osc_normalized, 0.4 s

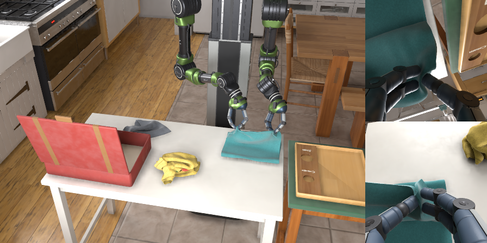R 437 91 138, 64 -1 -77, -4 -100 -2, 1, tips 0 -19 144, 12 0 145, -12 0 144. L 437 285 137, 64 0 -77, 37 88 31, 1, tips 0 2 144, 12 -16 146, -12 -17 145. Base. Camera 2027 173 1232, -81 -18 -56, -20 98 -1

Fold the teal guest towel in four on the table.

[0.322, -0.005, 0.129, 0.005, 0.162, -0.002, 1.00, 0.000, 0.000, 0.000, 0.000, 0.000, 0.000, 0.000, 0.000, 0.000, 0.320, -0.002, 0.131, 0.002, 0.157, -0.010, 1.00, 0.000, 0.000, 0.000, 0.000, 0.000, 0.000, 0.000, 0.000, 0.000, 0.000, 0.000, 0.000]
